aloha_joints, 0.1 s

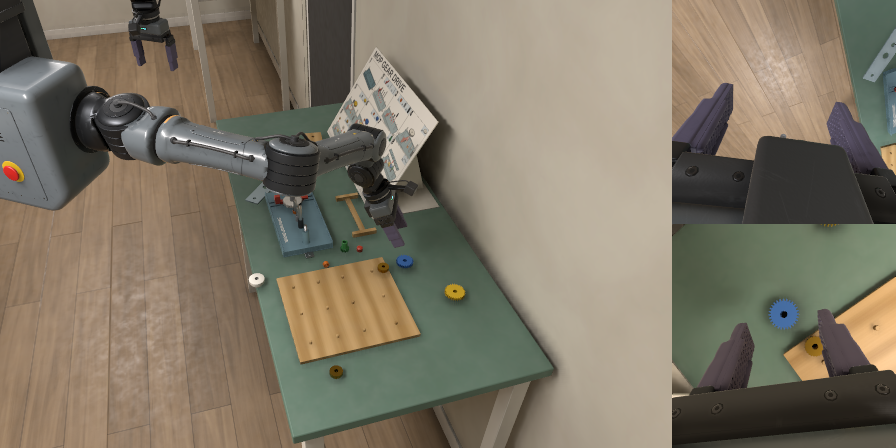R joints 105 96 -123 87 -63 -26 -18, 318 -749 118, 6 -44 -90, -99 -13 0, 63. L joints 124 4 -115 77 -77 38 160, 530 20 372, 0 0 -100, 0 -100 0, 94. Torso joints 610. Base. Camera -751 -927 1067, 72 23 -65, 31 -95 0
[2.169, 0.065, -2.006, 1.338, -1.341, 0.668, 2.789, 1.00, 1.826, 1.675, -2.151, 1.517, -1.106, -0.450, -0.316, 0.67, 0.610, 0.000, 0.000, 0.000]

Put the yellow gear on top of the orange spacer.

[2.169, 0.063, -2.007, 1.336, -1.342, 0.669, 2.788, 1.00, 1.769, 1.743, -2.115, 1.427, -0.945, -0.400, -0.603, 0.67, 0.609, 0.000, 0.000, 0.000]
